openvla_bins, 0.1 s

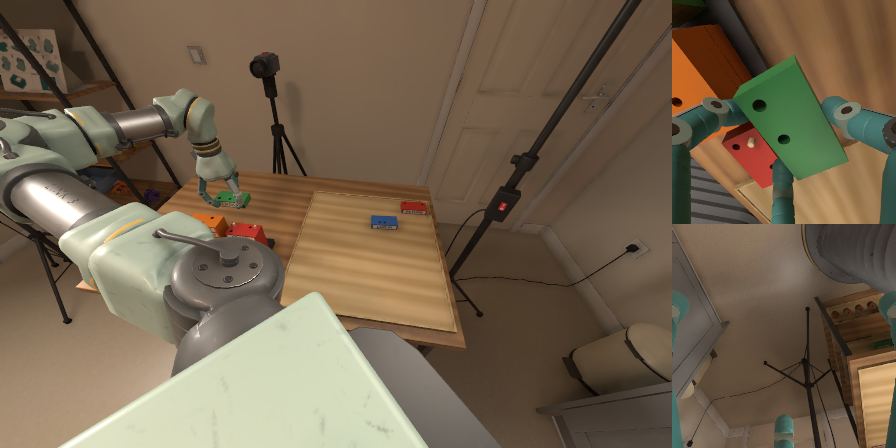R 380 283 115, 0 71 71, -57 -58 58, 142, tips 0 -82 147, 71 41 147, -71 41 147. L -308 -71 653, 0 70 71, 12 -71 70, 58, tips 0 39 147, 31 -19 146, -30 -19 146. Base. Head 55 45. Camera 576, 0 -71 -71

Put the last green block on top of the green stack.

128 128 128 128 128 128 255 128 128 128 128 128 128 128 128 128 106 131 123 128 130 129 77 128 128 128 128 128 128 128 128 128 128 128 128 128 128
